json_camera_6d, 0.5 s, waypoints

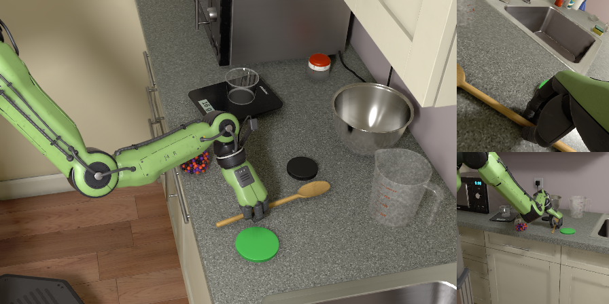R 57 134 1497, 4 65 76, 51 64 -58, 10, tips 15 30 124, 24 55 125, 6 54 125, -10 40 66. Camera 1106, 3 -75 -66
{"arm": {"position": [0.057, 0.134, 1.497], "rotation": [0.859, -0.411, 0.305, 0.510, 0.638, -0.577], "gripper": 0.010, "thumb": [0.015, 0.030, 0.124], "index": [0.024, 0.055, 0.125], "middle": [0.006, 0.054, 0.125], "ring": [-0.010, 0.040, 0.066]}}

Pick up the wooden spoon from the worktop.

{"arm": {"position": [0.057, 0.134, 1.499], "rotation": [0.860, -0.410, 0.305, 0.510, 0.640, -0.575], "gripper": 0.000, "thumb": [0.016, 0.043, 0.120], "index": [0.023, 0.050, 0.123], "middle": [0.006, 0.050, 0.123], "ring": [-0.010, 0.040, 0.063]}}
